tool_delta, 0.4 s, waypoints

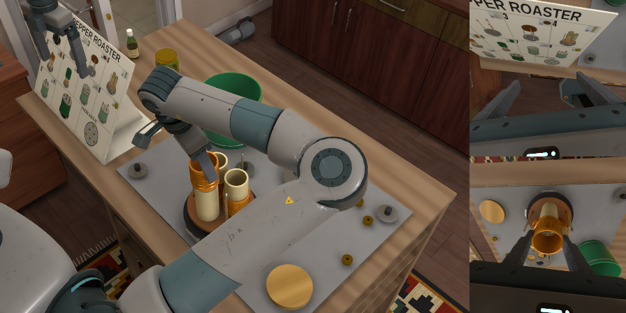R -76 802 683, 22 96 14, -54 0 84, 64. L -452 759 998, 0 100 0, 84 0 -54, 128. Base. Camera 1056, -1 75 66, 100 1 0

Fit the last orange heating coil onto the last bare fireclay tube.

R516499561500500500496 L500500500 B500500500
